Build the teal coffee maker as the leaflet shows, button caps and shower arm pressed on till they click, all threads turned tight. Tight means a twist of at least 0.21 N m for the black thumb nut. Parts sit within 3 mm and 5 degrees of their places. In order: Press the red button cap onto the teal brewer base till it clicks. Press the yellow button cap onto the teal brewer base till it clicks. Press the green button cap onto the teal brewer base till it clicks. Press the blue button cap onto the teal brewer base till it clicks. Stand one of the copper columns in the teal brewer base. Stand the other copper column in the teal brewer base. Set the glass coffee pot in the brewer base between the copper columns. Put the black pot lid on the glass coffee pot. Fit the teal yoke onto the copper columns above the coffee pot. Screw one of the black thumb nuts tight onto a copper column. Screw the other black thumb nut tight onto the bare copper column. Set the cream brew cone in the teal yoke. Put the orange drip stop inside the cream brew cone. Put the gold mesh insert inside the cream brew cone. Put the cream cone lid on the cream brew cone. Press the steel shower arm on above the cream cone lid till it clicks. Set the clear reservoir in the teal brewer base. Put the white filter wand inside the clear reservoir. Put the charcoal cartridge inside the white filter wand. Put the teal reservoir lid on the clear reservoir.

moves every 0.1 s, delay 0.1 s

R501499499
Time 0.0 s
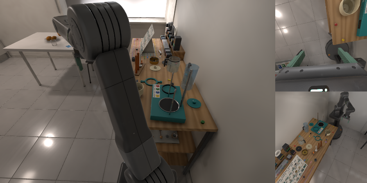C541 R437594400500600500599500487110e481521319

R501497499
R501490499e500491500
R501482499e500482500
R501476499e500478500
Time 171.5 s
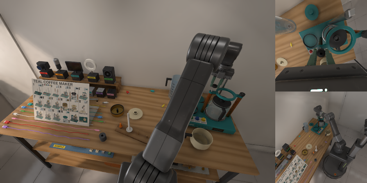C541 R616628409500600500588500452027e553544346

R497510499
R499509498
R499508499
R499504499
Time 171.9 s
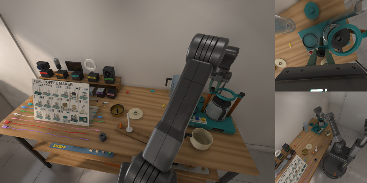C541 R615633409500600500588500452027e553544347

hold
hold
R499500499500520500500
R499500499500541500500
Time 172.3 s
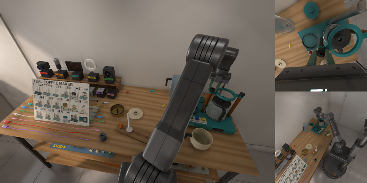C541 R615633409500600500586500448027e553545347

R499500499500548500500
R499500499500549500500
R499500499500549500500
R499500499500549500500
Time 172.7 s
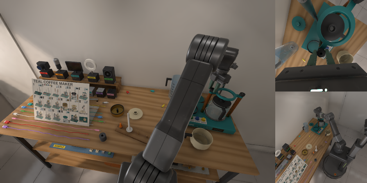C541 R616633409500600500530500405027e553545347

R499500499500549500500
R499500499500549500500
R499499499500550500500
R499499499500550500500
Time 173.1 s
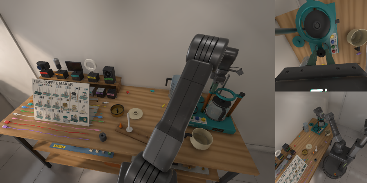C541 R616634409500600500458500409027e553545347

R499499499500549500500
R499499499500548500500
R499499499500548501500
R499499499500549501500
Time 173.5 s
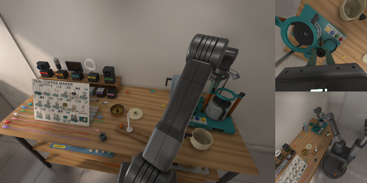C541 R616634409500600500407500463027e553545347

R499499499500549500500
R499499499500545500510
R499498499500528500508
hold
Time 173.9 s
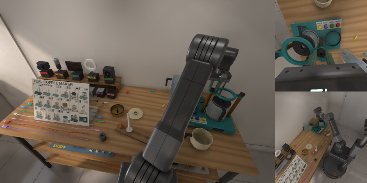C541 R615634409500600500405500530027e553545347

hold
R499498500500500500500
hold
R498500499500496500500
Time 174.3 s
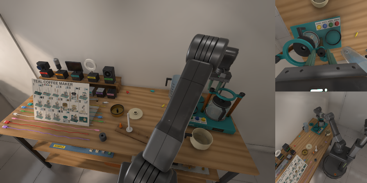C541 R616633410500600500406500533035e553545347

R498500499500477500500
R499499499500457500500
R499499499500448500500
R499499499500447500500
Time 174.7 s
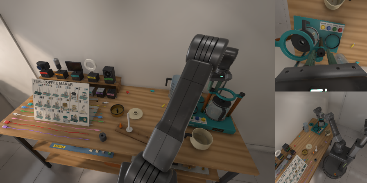C541 R615634409500600500401500489035e553545347

R499499499500446500500
R499499499500446500500
R499499499500447500500
R498499499500447500500
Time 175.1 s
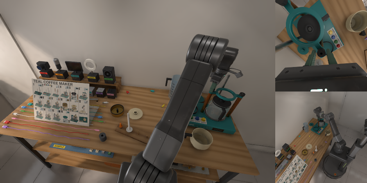C541 R616634409500600500440500420035e553545347

R498499499500446500500
R499498499500446500500
R499498499500447500500
R499499499500447500500
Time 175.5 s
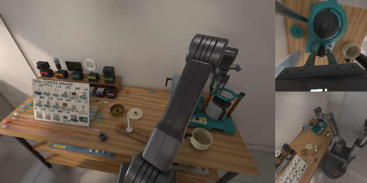C541 R615633409500600500518500402035e553545347

R499499499500446500500
R499499499500446500500
R499499499500446500500
R499499499500447500500
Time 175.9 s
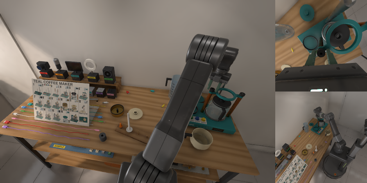C541 R616633409500600500590500456035e553545347

R498499499500447500500
R498499499500446500500
R499499499500446500500
R499499499500447500500
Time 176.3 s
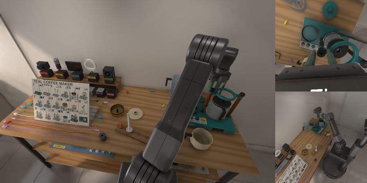C541 R615633409500600500597500526035e553545347

R499499499500447500500
R499499499500446500500
R499499500500446500500
R499499500501446500500
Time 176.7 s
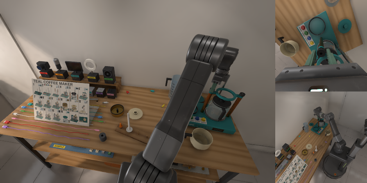C541 R616633409500600499547501588035e553545347

R498499499501447500500
R498499498500447500500
R499499499500446500500
R499499500500450500500
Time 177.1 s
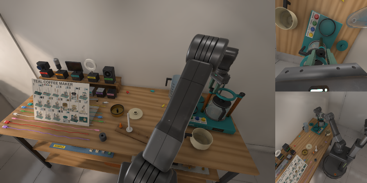C541 R615634409499600500458500591035e553545347

R499499499500469500500
hold
hold
R499499499501500500465
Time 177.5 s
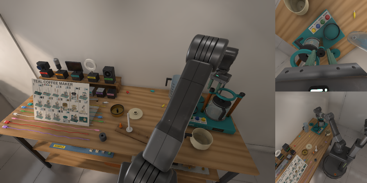C541 R615634409499600499435500576035e553545348

hold
hold
hold
hold
